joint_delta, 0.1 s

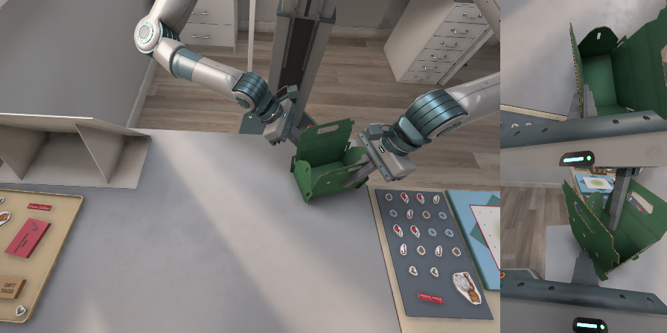R joints 45 29 -71 106 -114 47 -19, 528 79 65, 10 76 -64, 99 -14 0, 0. L joints 64 43 -78 101 72 -72 -6, 621 178 84, 12 -25 -96, -89 -45 0, 1. Torso joints 769. Base. Camera 947 -45 644, -49 -6 -87, -20 98 4

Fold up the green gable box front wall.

R505474500493481510521500 L501496497497496495505499 B500500500
